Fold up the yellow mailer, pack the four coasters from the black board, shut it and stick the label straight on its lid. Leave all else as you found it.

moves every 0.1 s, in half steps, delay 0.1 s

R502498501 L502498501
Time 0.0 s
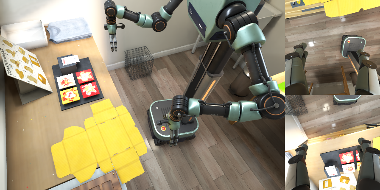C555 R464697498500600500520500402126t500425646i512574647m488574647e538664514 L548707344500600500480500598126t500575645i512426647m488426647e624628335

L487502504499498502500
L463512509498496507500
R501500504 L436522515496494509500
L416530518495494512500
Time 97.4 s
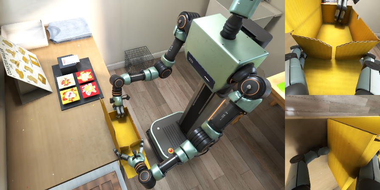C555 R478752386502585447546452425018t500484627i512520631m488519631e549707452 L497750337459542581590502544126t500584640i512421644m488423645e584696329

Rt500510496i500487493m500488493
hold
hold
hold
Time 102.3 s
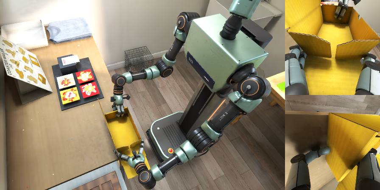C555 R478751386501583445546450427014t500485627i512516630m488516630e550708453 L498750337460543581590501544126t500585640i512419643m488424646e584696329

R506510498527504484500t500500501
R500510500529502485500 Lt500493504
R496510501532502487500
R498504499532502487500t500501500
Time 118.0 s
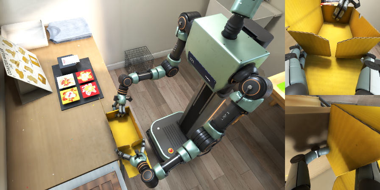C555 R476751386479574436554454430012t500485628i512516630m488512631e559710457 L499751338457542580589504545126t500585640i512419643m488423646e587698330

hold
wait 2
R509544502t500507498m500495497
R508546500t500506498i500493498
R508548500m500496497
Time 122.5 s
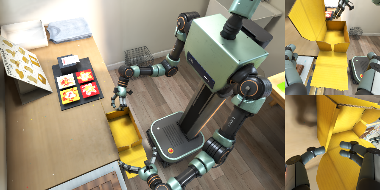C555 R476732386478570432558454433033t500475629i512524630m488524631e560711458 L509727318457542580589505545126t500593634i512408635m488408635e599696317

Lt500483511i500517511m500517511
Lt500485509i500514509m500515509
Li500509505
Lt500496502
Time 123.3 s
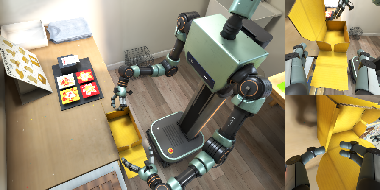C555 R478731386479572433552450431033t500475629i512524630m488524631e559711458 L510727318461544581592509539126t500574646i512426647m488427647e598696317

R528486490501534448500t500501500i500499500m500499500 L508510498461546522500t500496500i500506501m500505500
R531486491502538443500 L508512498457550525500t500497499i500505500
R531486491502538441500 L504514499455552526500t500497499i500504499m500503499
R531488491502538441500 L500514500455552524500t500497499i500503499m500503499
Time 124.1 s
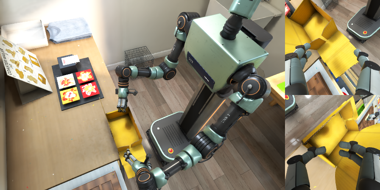C555 R490728382507578438468443425028t500477629i512522630m488522630e555708449 L509735315490580560582540460112t500565646i512437647m488437647e582691322

R534502488501538439500t500499500i500500501m500499500 L472516498454552522500t500497500i500505500m500504500
R534504488502538441500t500502500i500498500m500498500 L468518499454552522500t500497500m500504500
R533504486500538442500t500499501i500501501m500500501 L466518497454552522500t500497500i500505500m500504500
R535506485500538442500t500500501i500500501 L467518495457550523500t500497500i500504500m500504500
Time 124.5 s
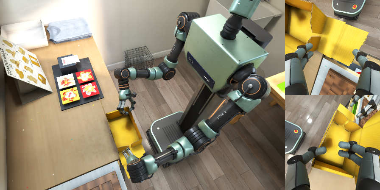C555 R498729378523571433425469441027t500478629i512521631m488521631e554708449 L501740314494595531549530418102t500561646i512443647m488442647e576691330

R536506487500538444500i500500501m500501500 L476514497466538518500t500491500i500505500m500504500
R538508487502540441500 Lt500497500i500504500m500504500
R530504489501532454500 L498500501494504502500t500497500m500504500
R515502494500516477500i500500499 L502498499498500501500t500499500m500503500
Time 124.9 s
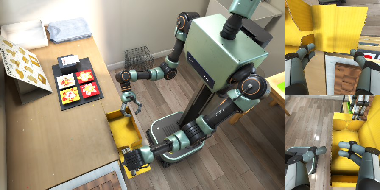C555 R504730375530563428408498461027t500477630i512521631m488521631e558709450 L499741313492597521537523410093t500556646i512447647m488446647e575692335

Lt500497500
Lt500499500i500502500
Lt500499500i500503500m500502500
Li500501500m500501500
Lt500497500i500502500m500502500
Lt500499500i500499500m500499500
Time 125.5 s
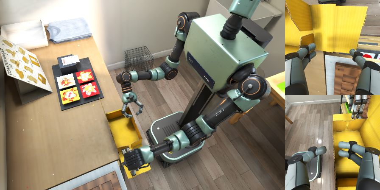C555 R504730375530562427407500462027t500477630i512521630m488522630e558709450 L499741313492597521536522410087t500553646i512449647m488448647e575693335

L502496501m500499500
Lm500499500
L502498501
hold
R502502501 Lt500499500
R503524497t500501500i500499500m500499500 Lt500495500i500503500m500503500
R504550491i500500501m500499500 L502500501t500496500
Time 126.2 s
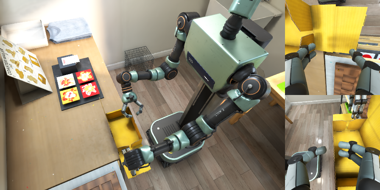C555 R504732375530562427407500462027t500478630i512521630m488521630e558709450 L499741313492597521536522410087t500552646i512449647m488448647e575693335

R503564489t500503499i500498500m500498500 Lt500496500i500503500m500503500
R503560489500498500500t500503500i500497500m500497500 L502502499t500490500i500508500m500508500
R502538493t500502499i500498499m500498499 Lt500501500i500501500m500501500
Rt500505497i500495498m500495498 L502500501t500495500i500507500m500506500
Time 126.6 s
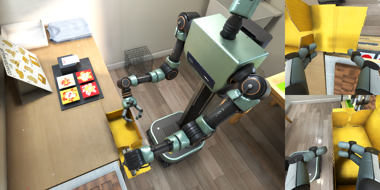C555 R505744372531561427408501461022t500480629i512519630m488519630e558709450 L499742313492597521536522410074t500545646i512455647m488454647e575693335

R501498502t500501500i500499500m500499500 L502500501t500502500i500501500m500501500
Rt500502499i500497499m500497499 Lt500499500i500504500m500504500
Rt500500502i500498501m500498501 L501500502t500491499i500509499m500509499
Rt500503501i500496501m500496501 L501500502t500497496i500502496m500503496
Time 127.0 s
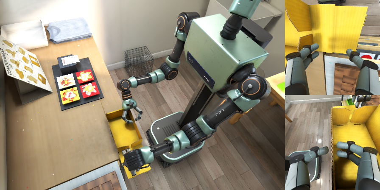C555 R505744372531562427408500461017t500483628i512517630m488516629e558709450 L499742313492597521536522410071t500545646i512458647m488457647e575693335

Rt500503501i500496501 L501502502t500499500i500500499m500501499
Rt500504500i500495500m500496500 Lt500496500i500502499m500503499
Rt500504500i500495500m500495500 L502500501t500499495i500500496m500501496
R501498502i500495500m500495500 L502500501t500496499i500502499m500502499
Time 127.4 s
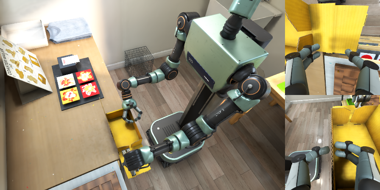C555 R504744372531562427408500462008t500487629i512511631m488512630e558709450 L499743313492597521536522410059t500539644i512463644m488463644e575693335

R490496509t500504500i500495500m500495500 L502502501t500503497i500499496m500498496
R475494516498502501500t500504500i500495500m500495500 Lt500499493i500502493m500502493
R469496522t500501500i500496500m500495500 L502500501t500499493m500502493
R469498522t500504496i500496497m500496497 L501500502t500498494i500503493m500503493
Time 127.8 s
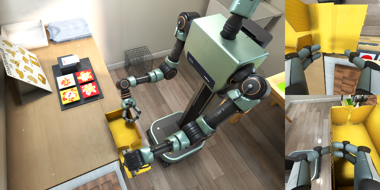C555 R500743375530561427407500462000t500489630i512506631m488507631e555709452 L499743313492597521536522410057t500538637i512465637m488465637e575693335

R469498522t500509492i500493494m500493494 L501502502t500498497i500502496m500502496
R469498522t500514490i500491493m500490493 Li500503495m500503495
R471500521t500513491 L502500501t500498497i500502497
R472502519502500499500t500513492i500490495 L502500501t500498496i500503498m500503498
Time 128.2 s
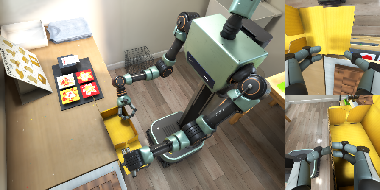C555 R493743379530561427407500462000t500491628i512505629m488506629e548708456 L499744313492597521536522410051t500535633i512468631m488468631e575693335

R484506511m500489494 Lt500497497
R495512506i500490494 L502500499t500496498i500504500m500504500
R501516504t500513491 L502502499t500496499
R503522503 Lt500497500
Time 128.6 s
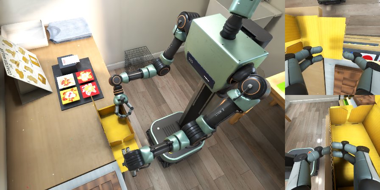C555 R491744380530561427408500462000t500491628i512505630m488506630e546707456 L499744313492597521536522410044t500532629i512471630m488471630e575693335

Lt500498500
hold
hold
hold
hold
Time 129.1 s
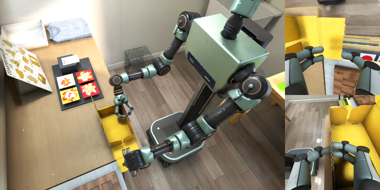C555 R491744380530561427408499462000t500491628i512506629m488506629e546707456 L499745313491597521536522410040t500529629i512472630m488472630e575693335

L496500501
hold
hold
hold
L512524499498494499500
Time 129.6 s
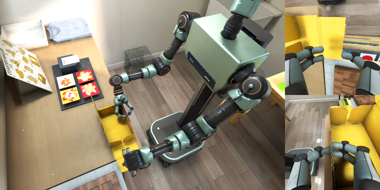C555 R491744380530561427408499462000t500491628i512506629m488506629e546707456 L499745313492597521536522410040t500529629i512472630m488472630e575692335

L523550500498490499500
L521556502498492499500
L507540504498496499500
L497522511498500499500
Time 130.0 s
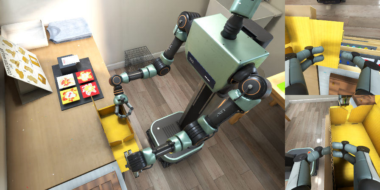C555 R491744380530561427408499462000t500491628i512506629m488506629e546707456 L502755313492598518541520411040t500529629i512472630m488472630e578696337

L490506517498500499500
L492494517
L495486510
L496482507t500497500
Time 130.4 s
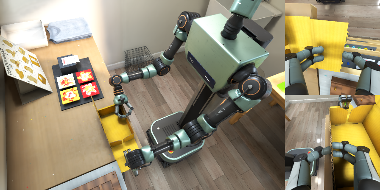C555 R491744380530561427408499462000t500491628i512506629m488506629e546707456 L501754315492598517541519411043t500532630i512472630m488472630e578696338

L497482505
L501488496t500495499
L506500486
L506512486
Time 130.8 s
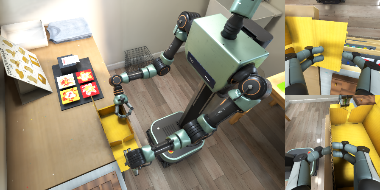C555 R491744380530561427408499462000t500491628i512506629m488506629e546707456 L502753313492598518541519411039t500528629i512472630m488472630e578696338

L503520495
L495514510t500501500
L491502519
L492490515
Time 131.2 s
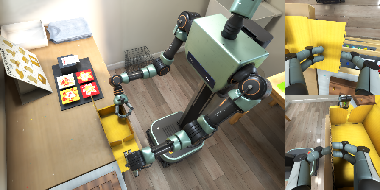C555 R491744380530561427408499462000t500491628i512506629m488506629e546707456 L501755315492598517541519411041t500531630i512472630m488472630e578696338

L495486512
L496482509502500501500
L496480509
L495476510505500503500t500496499
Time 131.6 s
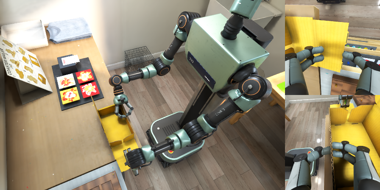C555 R491744380530561427408499462000t500491628i512506629m488506629e546707456 L501752315492598518541520411043t500532630i512472630m488472630e578696338

L495474512t500495499
L493474512504500501500
L492476517t500494499
L491476519t500494499
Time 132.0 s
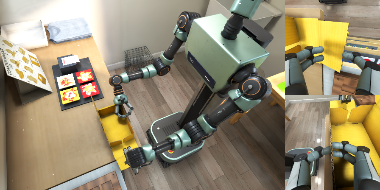C555 R491744380530561427408499462000t500491628i512506629m488506629e546707456 L500746317491598520541522412042t500531630i512472630m488472630e577695338

L490476522t500493499
L488476524
L487478527502500501500
L486480531512502507500t500494499
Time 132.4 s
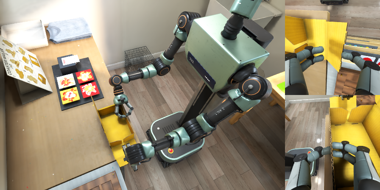C555 R491744380530561427408499462000t500491628i512506629m488506629e546707456 L499741320490597521541523412039t500528629i512472630m488472630e576695340

L483482534524502512500
L483490536531500514500
L483494536534500515500t500499501
R504520505 L485498534529500512500
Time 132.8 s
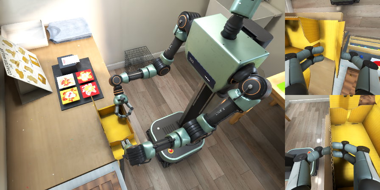C555 R491744380530561427408499462000t500491628i512506629m488506629e546707456 L496739327482591538538542418036t500525629i512472630m488472630e577695338

L485502534524500512500t500501501
L485508534519500509500t500501501
L486512529514500506500t500501501
L494512514495500497500t500501500
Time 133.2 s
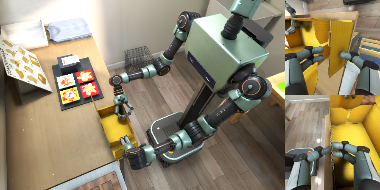C555 R491744380530561427408499462000t500491628i512506629m488506629e546707456 L493740333477583550535555425038t500527629i512472630m488472630e578696337

L501514498476500490500t500501500
L505524490466500485500t500501500
L505536488466500483500
L504544491470500484500
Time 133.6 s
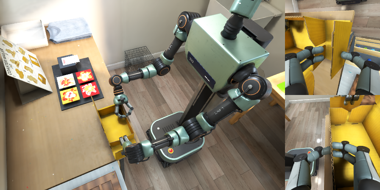C555 R491744380530561427408499462000t500491628i512506629m488506629e546707456 L494745331485593533539537416040t500529629i512472630m488472630e575695343

L502546493476500488500
L501544498483500492500
L499538502488500495500t500499500
L495522510
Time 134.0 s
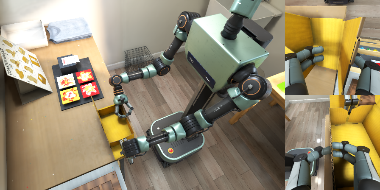C555 R491744380530561427408499462000t500491628i512506629m488506629e546707456 L494755330491597521541523412041t500530630i512472630m488472630e574695346

L492506515
L496494514
L496484509t500497500
L498478507t500499500i500501500
